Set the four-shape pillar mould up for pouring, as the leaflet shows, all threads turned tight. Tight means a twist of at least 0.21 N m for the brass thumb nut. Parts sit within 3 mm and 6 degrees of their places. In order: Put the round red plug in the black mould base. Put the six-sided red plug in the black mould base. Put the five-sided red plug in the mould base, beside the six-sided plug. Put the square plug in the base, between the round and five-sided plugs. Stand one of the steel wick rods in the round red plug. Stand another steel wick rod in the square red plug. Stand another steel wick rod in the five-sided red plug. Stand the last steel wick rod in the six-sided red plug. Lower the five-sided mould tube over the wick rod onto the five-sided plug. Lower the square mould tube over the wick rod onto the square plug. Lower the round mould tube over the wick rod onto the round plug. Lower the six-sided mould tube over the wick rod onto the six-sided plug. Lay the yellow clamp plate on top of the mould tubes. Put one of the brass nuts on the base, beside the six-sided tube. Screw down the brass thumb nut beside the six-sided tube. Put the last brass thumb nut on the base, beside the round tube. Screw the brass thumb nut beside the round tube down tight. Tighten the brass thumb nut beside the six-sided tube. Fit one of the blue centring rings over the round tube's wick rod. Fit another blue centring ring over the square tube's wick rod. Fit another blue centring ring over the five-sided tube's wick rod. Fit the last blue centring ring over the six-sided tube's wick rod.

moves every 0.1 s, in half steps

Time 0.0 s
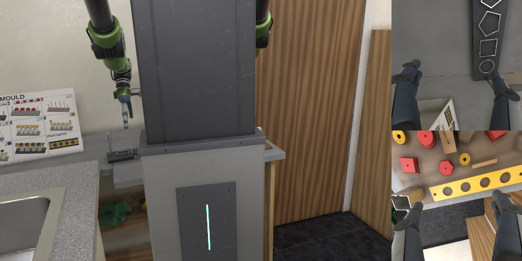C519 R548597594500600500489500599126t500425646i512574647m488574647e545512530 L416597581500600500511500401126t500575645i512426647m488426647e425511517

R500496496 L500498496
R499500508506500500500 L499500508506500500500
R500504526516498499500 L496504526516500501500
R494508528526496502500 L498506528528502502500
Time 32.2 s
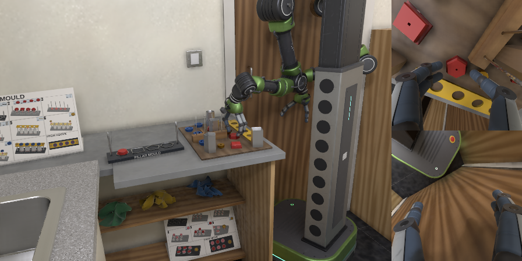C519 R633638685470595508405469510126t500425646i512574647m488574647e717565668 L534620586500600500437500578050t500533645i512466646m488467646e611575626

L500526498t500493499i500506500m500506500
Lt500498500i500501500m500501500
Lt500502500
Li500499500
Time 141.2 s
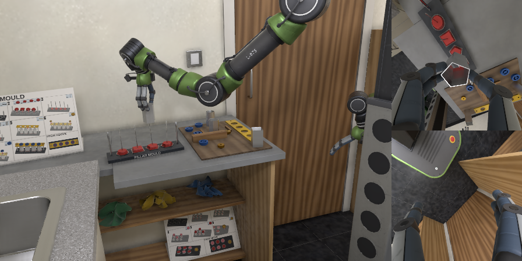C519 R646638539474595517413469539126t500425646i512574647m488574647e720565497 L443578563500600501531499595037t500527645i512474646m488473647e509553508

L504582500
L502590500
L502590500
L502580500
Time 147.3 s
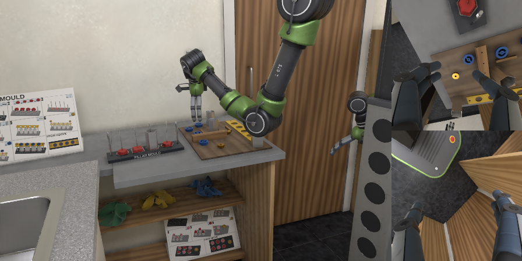C519 R646638539474595517413469539126t500425646i512574647m488574647e720565497 L494591562499600495512505599058t500538645i512463646m488463647e549579496

L637520495
L637522497
L637524495502498498500
L637524495504498498500
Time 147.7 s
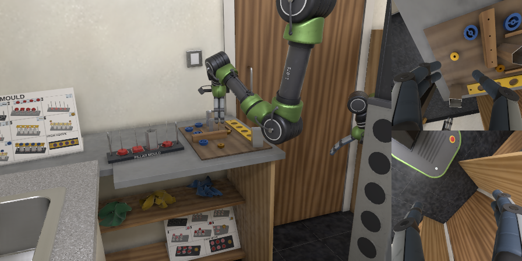C519 R646638539474595517413469539126t500425646i512574647m488574647e720565497 L516594561499600495511505599058t500538645i512463646m488463647e562582487

L635524491506496499500
L633524491506496499500
L629524489506496499500
L617522490506496499500
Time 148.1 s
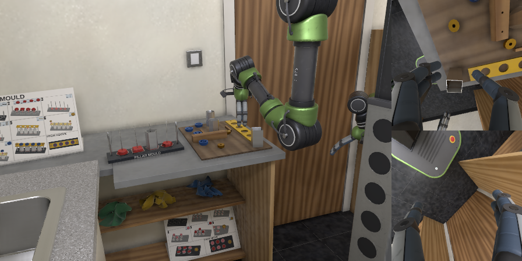C519 R646638539474595517413469539126t500425646i512574647m488574647e720565497 L541599560499600498509502600058t500538645i512463646m488463647e571583475

L597520490
L567514493504498498500
L537508495
hold
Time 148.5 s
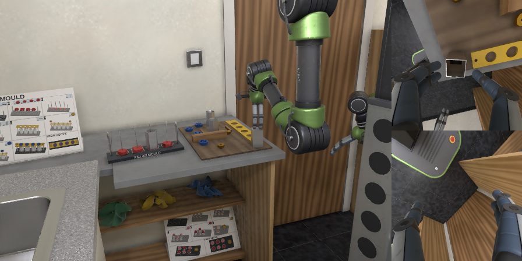C519 R646638539474595517413469539126t500425646i512574647m488574647e720565497 L554601559499600500507500600058t500538645i512463646m488463647e573583466

hold
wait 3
L498500500
L498502500
hold
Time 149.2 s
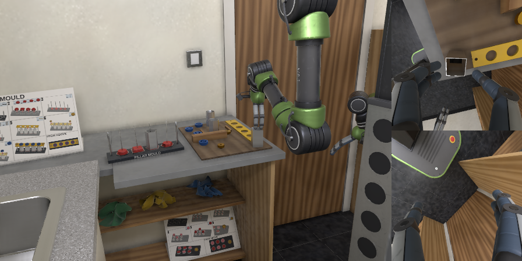C519 R646638539474595517413469539126t500425646i512574647m488574647e720565497 L554602559500600501507499600058t500538645i512463646m488463647e573583466

hold
hold
L498516496t500497500i500503500m500503500
L499534494498500500500
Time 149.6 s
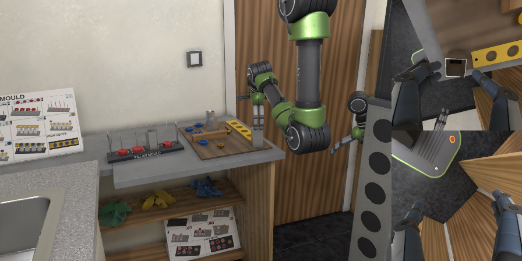C519 R646638539474595517413469539126t500425646i512574647m488574647e720565497 L554602559500600501507499600058t500538645i512463646m488463647e573583466

L499544494
L500542496t500497500i500503500m500503500
L500528498t500500501i500501500m500501500
hold
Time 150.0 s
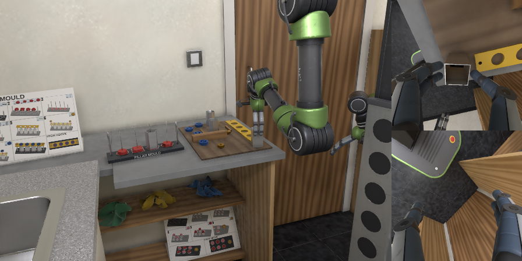C519 R646638539474595517413469539126t500425646i512574647m488574647e720565497 L554609559500600500507500600052t500535646i512466647m488466647e574583463

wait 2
Lt500499500
hold
Lt500494500i500505500m500505500
hold
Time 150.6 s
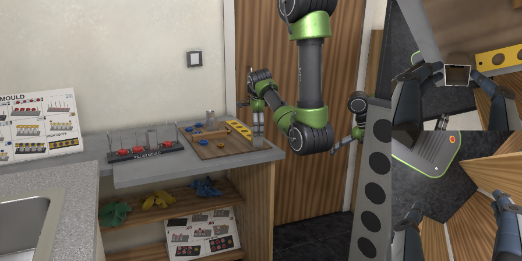C519 R646638539474595517413469539126t500425646i512574647m488574647e720565497 L554610559500600500507500600048t500533646i512468647m488468647e574582463

Lt500494500i500505500m500505500
Lt500494500i500505500m500505500
Lt500494499i500505500m500505500
Lt500499499i500500499m500502500
Lt500495498i500503499m500503499
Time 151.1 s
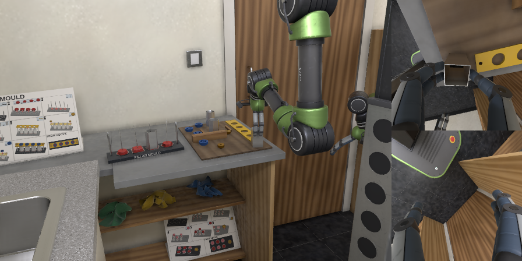C519 R646638539474595517413469539126t500425646i512574647m488574647e720565497 L554610559500600500507500600041t500529646i512471647m488472647e574582463

Lt500490497i500507498m500506498
Lt500487497i500510498m500509498
Lm500509498
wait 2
L500494500
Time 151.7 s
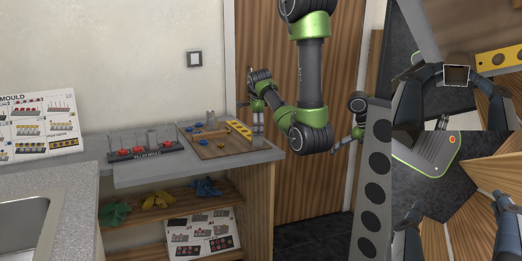C519 R646638539474595517413469539126t500425646i512574647m488574647e720565497 L554610559500600500507500600039t500527645i512471646m488472647e574582463

L500484500
L486466499500498500500
L462446499
L436428499500496500500
